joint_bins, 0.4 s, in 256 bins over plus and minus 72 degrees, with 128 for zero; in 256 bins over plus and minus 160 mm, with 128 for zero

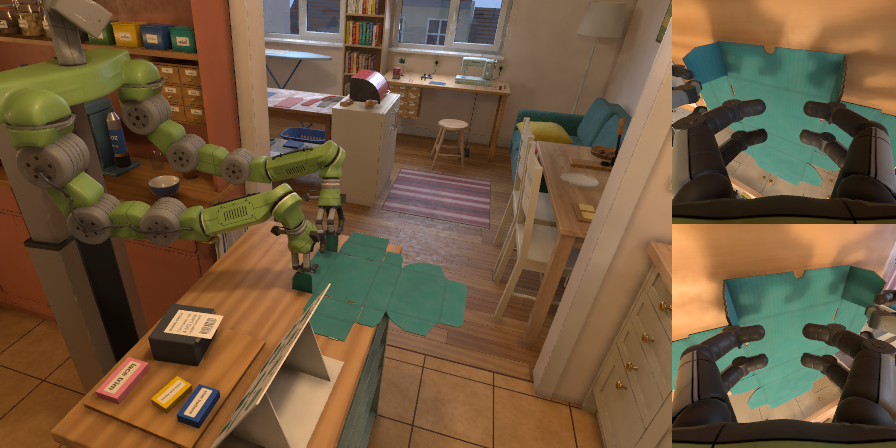R joints -9 21 56 32 55 -111 -30, 670 -23 91, 24 37 -90, 15 90 41, 36, tips 18 -26 130, 18 26 130, -18 26 130, -18 -26 130. L joints 2 43 24 41 71 -127 -48, 694 111 91, 10 -42 -90, 15 90 -41, 37, tips 18 27 130, 18 -26 131, -18 -26 131, -18 26 131. Torso joints 726. Base. Camera 883 -1007 808, -13 85 -51, 98 17 3

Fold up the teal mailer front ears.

123 129 131 125 115 116 135 55 128 132 127 128 124 128 128 124 128 128 132 128 124 122 131 138 113 120 131 54 128 124 128 128 132 128 128 132 128 128 124 128 127 128 128 128
